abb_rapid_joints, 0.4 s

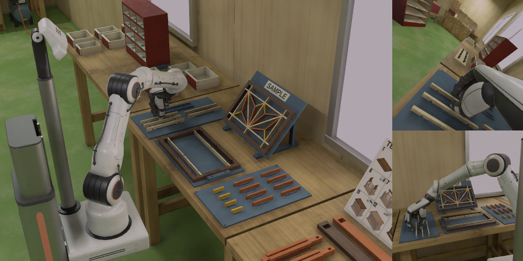R joints -44 26 89 34 54 -96, 443 558 24, -1 11 -99, -11 99 11, 12, tips 22 50 177, 34 83 178, 8 84 178, -14 57 94, -30 55 85. Torso joints 329. Base. Camera -160 -1535 1233, 30 80 -51, 93 -36 -2
MoveAbsJ [-43.6,26.2,89.2,34.2,53.9,-95.9], vmax, fine, tool0;
g_MoveTo 12.4;
Set_thumb [21.8,49.6,177.0];
Set_index [33.5,83.1,177.8];
Set_middle [8.4,83.6,177.9];
Set_ring [-13.9,57.0,94.1];
Set_little [-30.5,55.3,84.6];
Set_torso [329.4];
Set_base [0.0,0.0,0.0];

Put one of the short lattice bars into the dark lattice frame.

MoveAbsJ [-43.6,26.2,89.2,34.3,53.9,-96.0], vmax, fine, tool0;
g_MoveTo 1.3;
Set_thumb [21.8,55.6,177.0];
Set_index [33.5,79.1,177.8];
Set_middle [9.4,78.6,177.9];
Set_ring [-13.9,57.1,94.1];
Set_little [-30.2,55.3,84.6];
